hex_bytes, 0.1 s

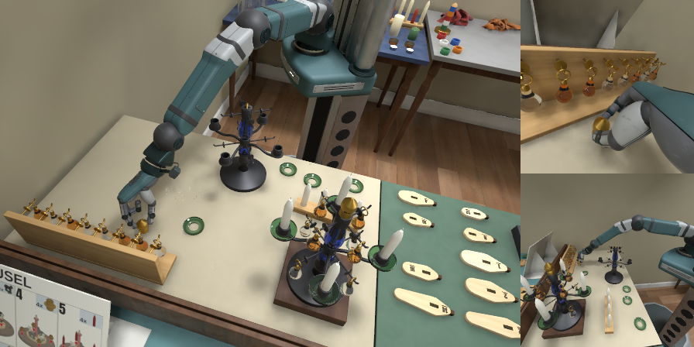R -256 739 487, 15 90 -40, -93 0 -37, 13, tips 15 27 124, 16 65 126, 7 44 66. Base. Camera 785, 6 73 68, 100 -8 0

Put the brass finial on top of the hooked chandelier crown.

7FC74F73D8057E77E4FFF800800800800800800800800800800800800
